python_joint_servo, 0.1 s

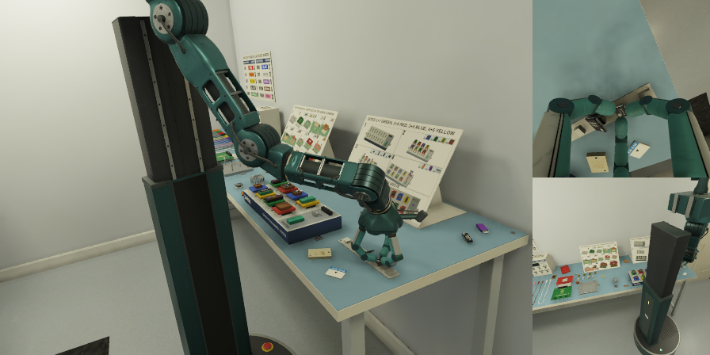R joints -28 24 57 41 -76 93, 430 269 13, 0 0 -100, 30 -95 0, 17, tips 0 -18 136, 13 8 135, -14 8 136. Torso joints 833. Base. Camera 925 -326 509, -81 49 -32, 55 83 -11
arm.servo_j([-0.497, 0.416, 0.996, 0.709, -1.326, 1.619])
arm.gripper.move(0.017)
arm.move_thumb(0.000, -0.018, 0.136)
arm.move_index(0.013, 0.008, 0.135)
arm.move_middle(-0.014, 0.008, 0.136)
torso.move(0.833)
base.move(0.000, 0.000, 0.000)

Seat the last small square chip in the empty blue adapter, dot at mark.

arm.servo_j([-0.515, 0.386, 1.117, 0.679, -1.387, 1.640])
arm.gripper.move(0.014)
arm.move_thumb(0.000, -0.016, 0.135)
arm.move_index(0.012, 0.007, 0.135)
arm.move_middle(-0.012, 0.007, 0.134)
base.move(0.000, 0.000, -0.001)
